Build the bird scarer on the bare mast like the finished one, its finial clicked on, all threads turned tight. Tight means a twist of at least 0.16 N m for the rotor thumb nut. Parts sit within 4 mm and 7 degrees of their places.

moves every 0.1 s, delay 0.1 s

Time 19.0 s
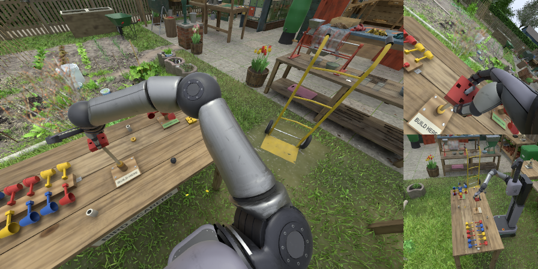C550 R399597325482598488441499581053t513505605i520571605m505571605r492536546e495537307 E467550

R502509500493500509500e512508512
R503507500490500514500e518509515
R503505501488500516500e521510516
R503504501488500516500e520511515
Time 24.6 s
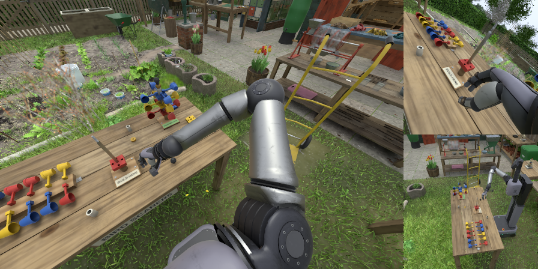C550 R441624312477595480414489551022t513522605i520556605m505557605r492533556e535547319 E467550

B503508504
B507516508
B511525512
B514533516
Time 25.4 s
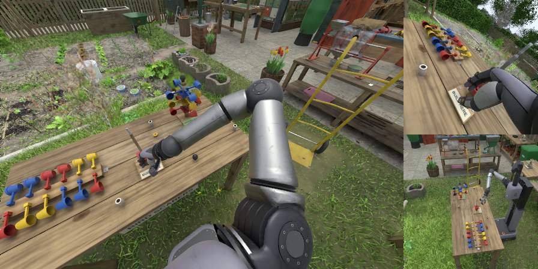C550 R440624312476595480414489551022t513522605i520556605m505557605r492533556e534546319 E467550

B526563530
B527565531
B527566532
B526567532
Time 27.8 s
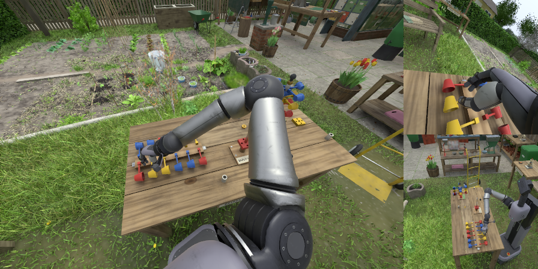C550 R441626318481596481408490539022t513522605i520556605m505557605r492533556e529541317 E467550

R499506577512463494500
R501505582512460493500
R503506578510460491500
R503512564508465492500e448546505
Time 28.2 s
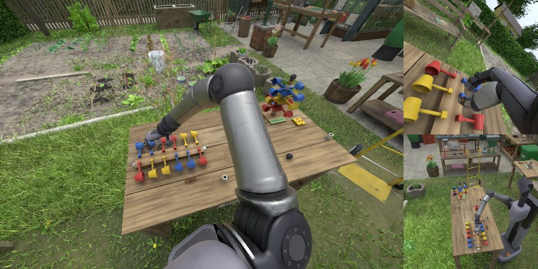C550 R442629346495599489400494494022t513522605i520556605m505557605r492533556e507538313 E467550

R503519548505472493500e457554506
R500523528503482495500e471547505
R499524514502490498500
R499517505
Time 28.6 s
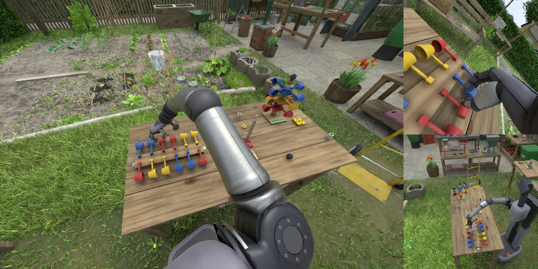C550 R442635355502600491403500475022t513522605i520556605m505557605r492533556e496552314 E467550

hold
hold
hold
R500500499
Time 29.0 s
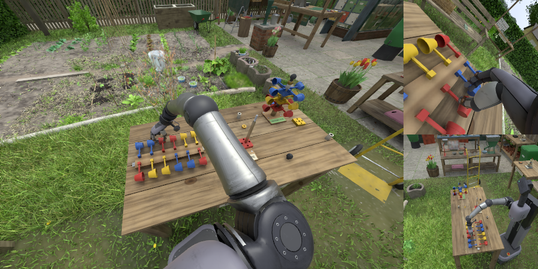C550 R442638356502600492404500474022t513522605i520556605m505557605r492533556e496555315 E467550

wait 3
R500499499
hold
hold
R501506498
R501513498t500502500i500498500m500497500
R501521497t500505499m500498500r500500499
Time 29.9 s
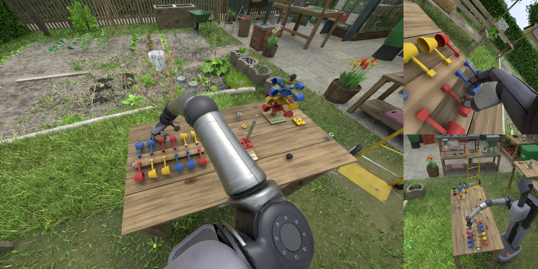C550 R443639356502600492403500474022t513522605i520556605m505557605r492533556e496556315 E467550

R501524497t500502500m500498500
R500522497t500505499i499497499m500498499
R500519498500500500500t500499500i500499500m500499500
R500512498
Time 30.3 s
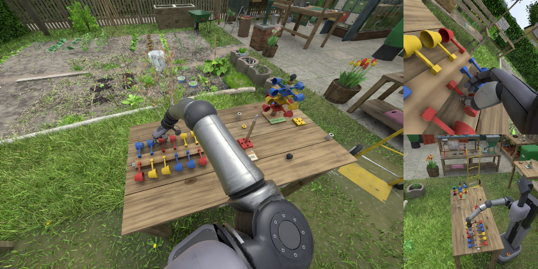C550 R443646356502600492403500474015t513526604i520553605m505554605r492534555e495561316 E467550

hold
Ri500501500
Rt500503500i500496500m500496500
Rt500504500i500495500m500495500
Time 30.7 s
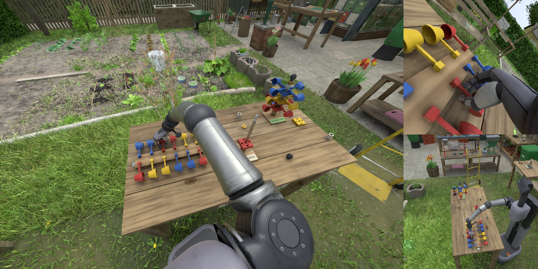C550 R443648356502600492403500474017t513525604i520554605m505554605r492533555e495563316 E467550

Ri500495500
Rt500504500i500494500m500495500
Rt500504500i500495500m500495500
Ri500494500m500495500
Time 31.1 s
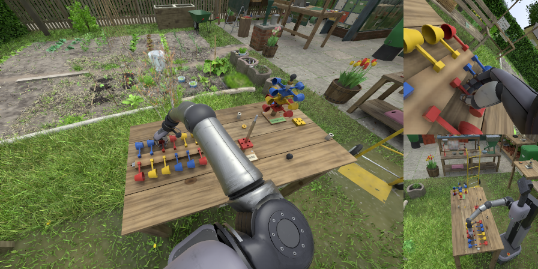C550 R443648356502600492403500474006t513529604i520548606m505548605r492533555e495563316 E467550

Ri499499499m500495500
Rt500504499i499496499m500498499
Rt501510496i498494497m500497497r500501498
Rt501514494i498492497m499495496r500500497
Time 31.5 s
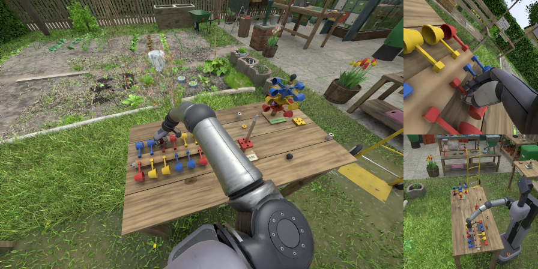C550 R443648356502600492403500474003t513530605i520546606m505545606r492534555e495563316 E467550

R500499499
R500494499i498492497m499494497r500500498
R500489499t501513496r500500498
R500483500r500500498
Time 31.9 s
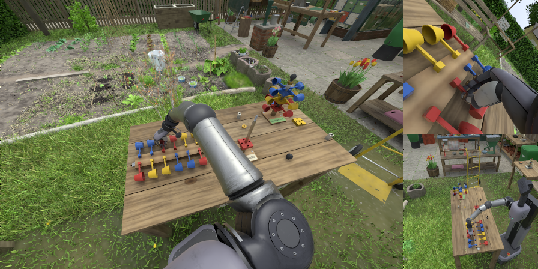C550 R443648355502600492403500474001t513531603i520546606m505545605r492534552e495562316 E467550

R500480500
R500476499r500500498
R500476499
R499481499
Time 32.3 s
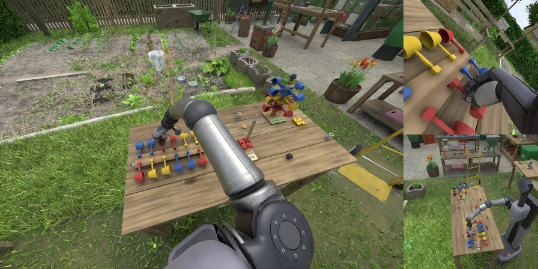C550 R443642356502600492403500474001t512531604i520545606m505545605r492534550e495557315 E467550

Rr500501498
hold
hold
R500498498
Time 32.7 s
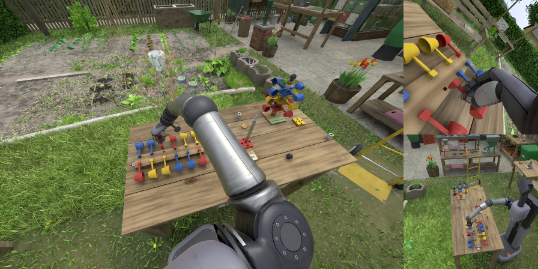C550 R443639356502600492403500474001t512531604i520545606m505545605r492535547e495555315 E467550

Rr500501499
hold
hold
R502491500
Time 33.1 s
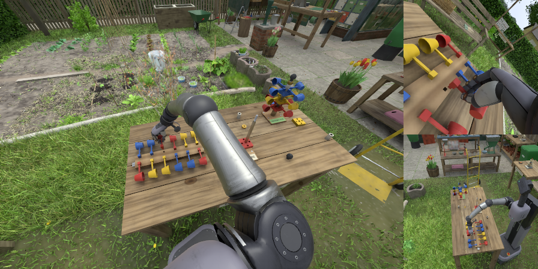C550 R443638356502600492403500474001t512531604i520545606m505545605r492536547e495555315 E467550

R506484501500499500500e507490501
R519477506500498500500e515484502
R535476510500496500500e518482502
R553474517501494500500
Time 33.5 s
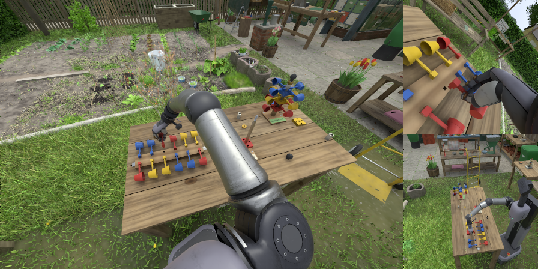C550 R447633357502600492404500472001t512531604i520545606m505545605r492536547e499551315 E467550

R567475520501493501500
R576476522501492501500
R581478522501493501500e534490507
R582480520501493501500
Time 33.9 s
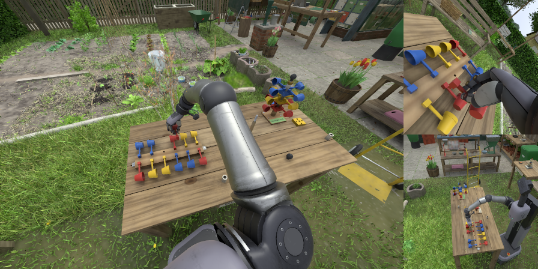C550 R469626364501600493406499465001t512531604i520545606m505545605r492536547e509546317 E467550

R583482518501494500500
R583485515501495500500e532498505
R585488512501496500500
R586491508501498500500
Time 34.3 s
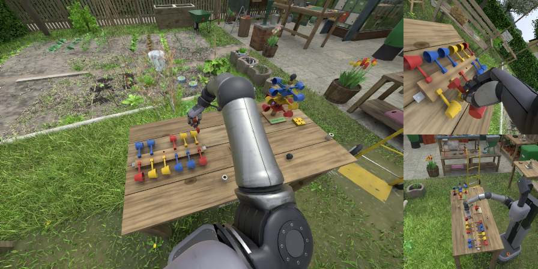C550 R495621370501600495409499459001t512531604i520545606m505545605r492536547e519545319 E467550

R587493504502500500500e535501503
R587496500502503500500
R587499496502505500500
R585500493502507500500
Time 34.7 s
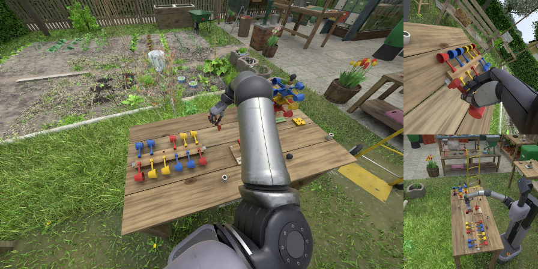C550 R525620371500600497408499462001t512531604i520545606m505545605r492536547e530545319 E467550

R581502489502508500500e536503496
R567506486502508500500t501514495m500495498r500501500e528502496
R550511483501506500500
R531515482501504500500
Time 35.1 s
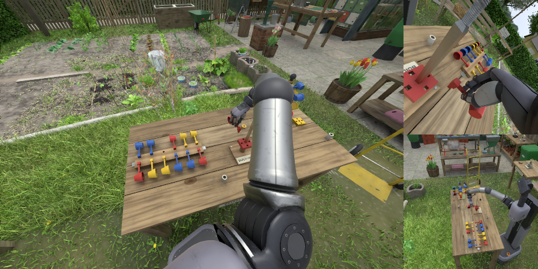C550 R544621367499600498405499469001t512531604i520545606m505546605r492536546e540545318 E467550

R518516483
R509511487
R503506492
hold
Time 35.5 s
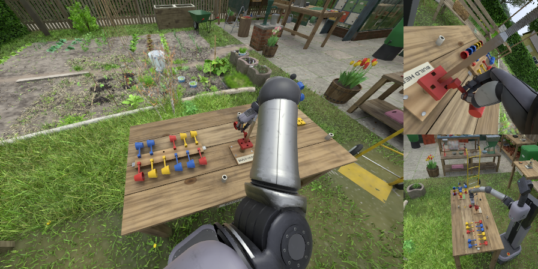C550 R549626363499600499404499470001t512532604i520545606m505546605r492537547e542545317 E467550

hold
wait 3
R500500499503501502500
R500500500505503505500
R500500500507504507500
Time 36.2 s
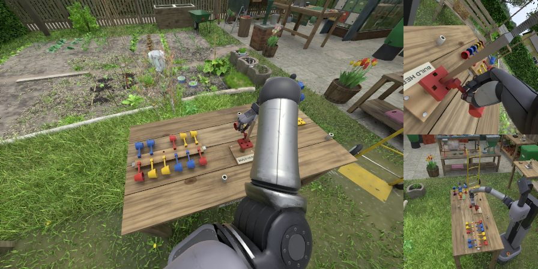C550 R549626363498600501404498471001t512532604i520545606m505546605r492537547e543544317 E467550

R500500500508504508500
R500500499506503506500
hold
hold
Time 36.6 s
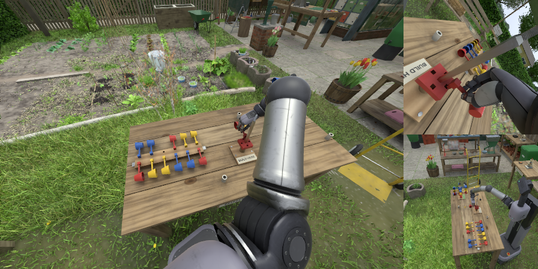C550 R549626364491599508404493474001t512532604i520545606m505546605r492537547e546543315 E467550

hold
hold
R499501498
R499503498501501501500
R499504498
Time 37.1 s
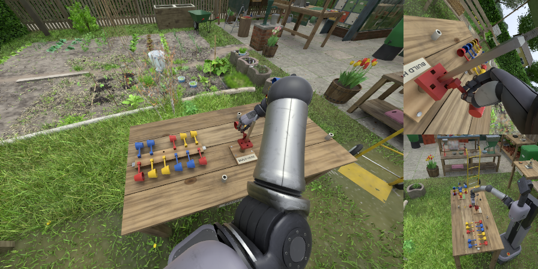C550 R549627363490599508404493475001t512532604i520545606m505546605r492537547e546543315 E467550

R500504499
R500503499
R500503499
R499504499498500499500
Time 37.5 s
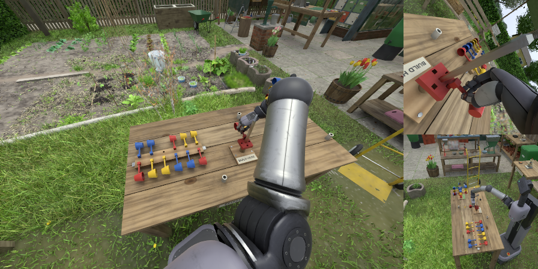C550 R549628363490599509403492475001t512532604i520545605m505546605r492537547e547544315 E467550

R499505499495500498500
hold
hold
hold
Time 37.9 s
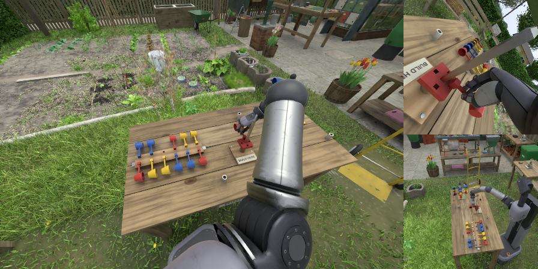C550 R549630363491600505403493476001t512532604i520545606m505546605r492537547e546546316 E467550

R499499499
hold
hold
Rt501513495i499493498m500493497
hold
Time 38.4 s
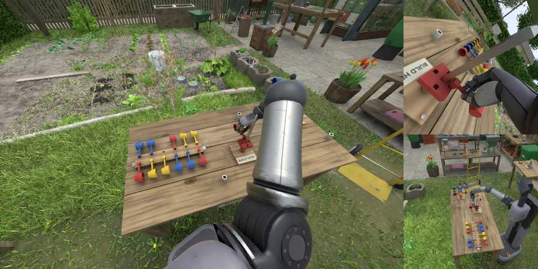C550 R549630363491600504403493476001t512532604i520545606m505546605r492537547e546546316 E467550

R499499500
hold
hold
hold
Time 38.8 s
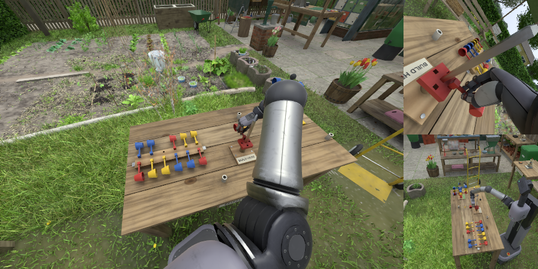C550 R549630363491600504403493476001t512531604i520545606m505546606r492537547e546546317 E467550

hold
R500501499499501500500
R500503500498502501500
R500506501497503502500
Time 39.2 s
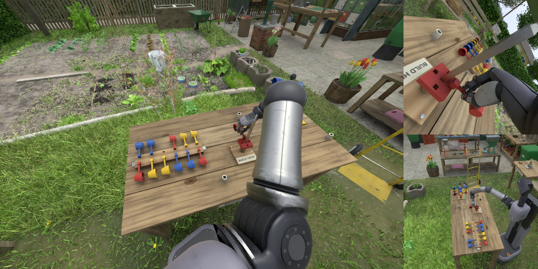C550 R549630363491600504403492476001t512531604i520545606m505546606r492537547e546547317 E467550

R500506501497504502500t501510496i499495498m499495497
R500505501t500503499i500498499m500498499
Rt500499500i500501500m500501500
R500500499t500498500i500503500m500502500
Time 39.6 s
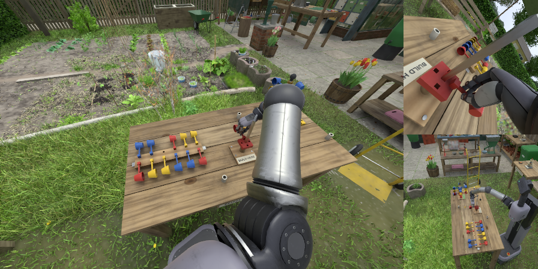C550 R549632364490599501403490480004t512530604i521545606m505547606r492537547e547549317 E467550

Rt500497500i500504500m500504500
Rt500496500i500505500m500504500
Rt500492500i499511500m500509500r500499504
Rt501495500i499509500
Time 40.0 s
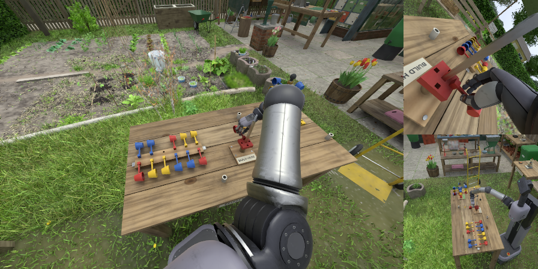C550 R549632364489599501403490480017t512524604i520553606m505553606r492536548e547549317 E467550

Rr500499504
Ri500502500r500499504
Rr500499504
Rr500499504
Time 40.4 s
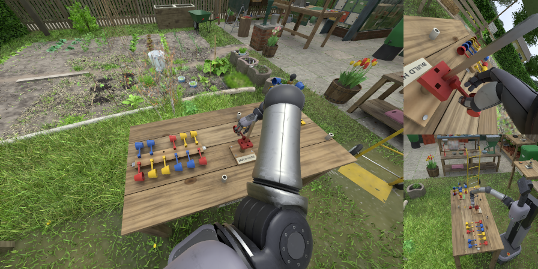C550 R549632364489599501403490480022t513523604i520557606m505557606r492535553e547549317 E467550

hold
hold
R499492500
R498484501499500499500
R495473505499499499500e498489497
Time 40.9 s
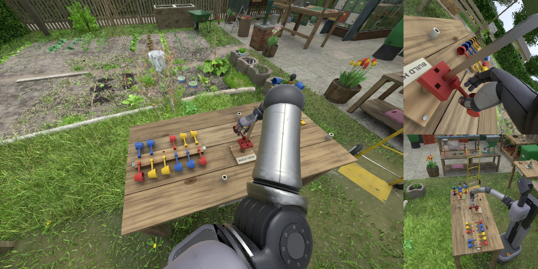C550 R549630364490599501403490480022t513522604i520557606m505557606r492534555e546548317 E467550

R490467510
R477468516500496499500
R462474519499494498500
R444482520499492497500
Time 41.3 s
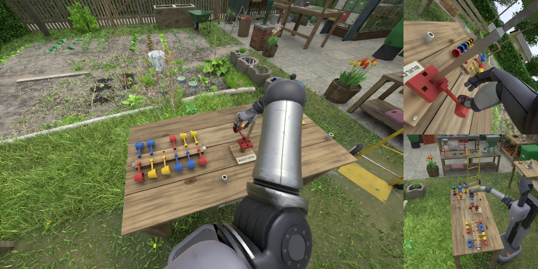C550 R545622368491600500403491478022t513522604i520557606m505557606r492534555e543545317 E467550

R430488518498492497500
R421494511498494497500
R417498503498496497500e456495502
R416503495498498497500e456492498
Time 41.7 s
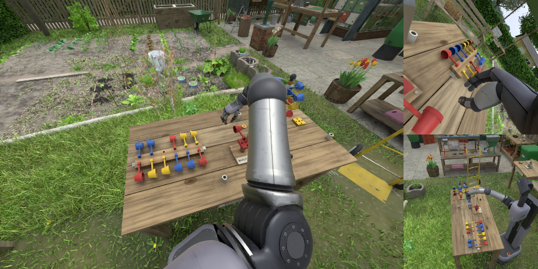C550 R525619373494600498405494471022t513522604i520557606m505557606r492534555e530545319 E467550

R416507488498500497500
R417510483498502497500
R418513480498502497500
R419514479498502497500
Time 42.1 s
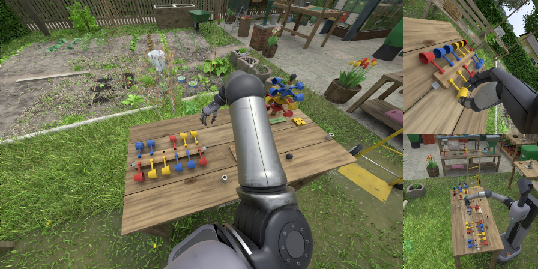C550 R499621370498600495404496471022t513522604i520557606m505557606r492534555e516542317 E467550

R420515479498502497500e457503490
R421516479498502497500e459507490
R423517480e461512491
R433522483499501498500e466519494
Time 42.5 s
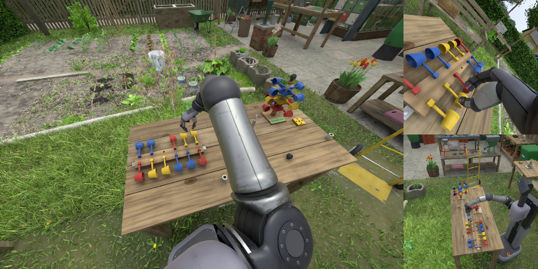C550 R475626364501600493404499473022t513522604i520557606m505557606r492534555e502544314 E467550

R447527486
R466529490
R482527494
R493518497
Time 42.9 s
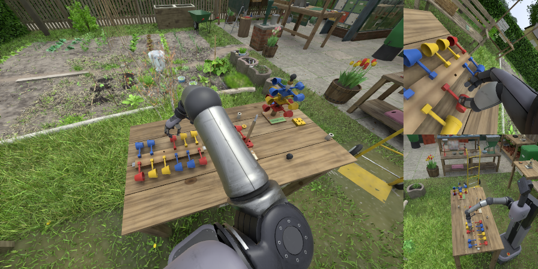C550 R459634360503600492404501473022t513522604i520557606m505557606r492534555e496551314 E467550

R497509498
R499503499
hold
hold
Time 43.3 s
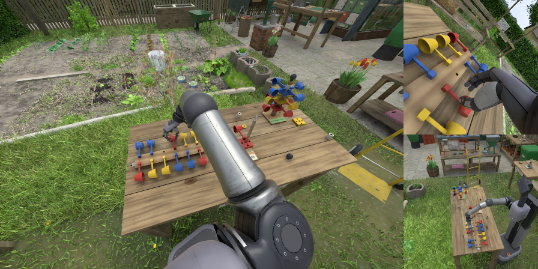C550 R457638360503600492404500473022t513522604i520557606m505557606r492534555e495553314 E467550

hold
hold
hold
R500499498
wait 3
R500506498
R501513498499501500500t500502501i500497500m500497500
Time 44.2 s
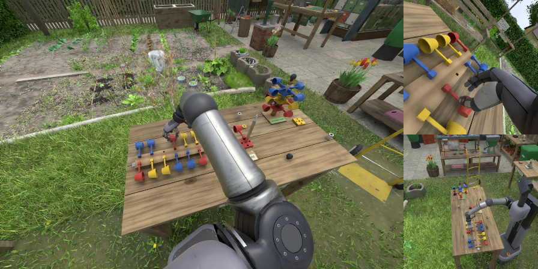C550 R458638360502600492404500473022t513522604i520557606m505557606r492534555e495553314 E467550

R501521497499501501500t500504499i500496499m500497499
R501524497t500502500i500497500m500498500
R500522498i500499500m500499500
R500518498
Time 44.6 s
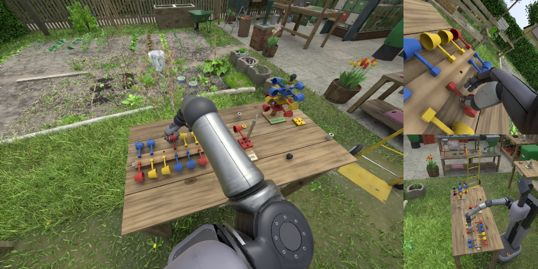C550 R458646360502600491403499474017t513525604i520554606m505554605r492534555e495558315 E467550

R499512498
hold
R500502499
R500500499t500504500i500495500m500495500
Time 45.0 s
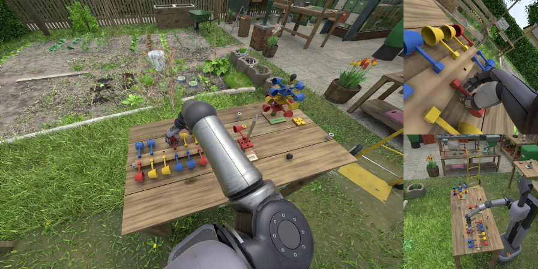C550 R458648359501600491403499474017t513525604i520554606m505554605r492534555e495560316 E467550

Ri500494500
Rt500505500i500494500m500494500
Rt500504500i500494500m500494500
Rt500504500i500494500m500494500
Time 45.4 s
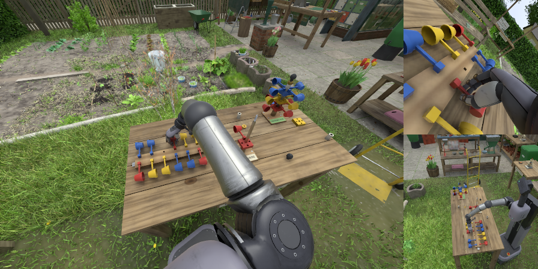C550 R458648359501600491403499474006t513529604i520548606m505548606r492534555e495560316 E467550

Rt500504500i500494499m500494499
Rt500502499i499497499m500498499
Rt501508497i498495498m500497498r500500499
Rt501514495i498493497m499495497r500500497
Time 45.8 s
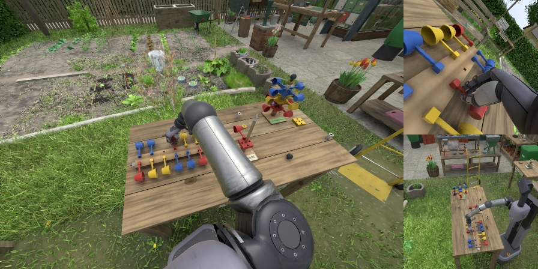C550 R458648359501600491403499474002t513530604i520546606m506545606r492534555e495560316 E467550

Rt501515494m499494496
R500498499i498491497m499493497
R500494499t501514495r500500498
R500489499i498491496r500500498
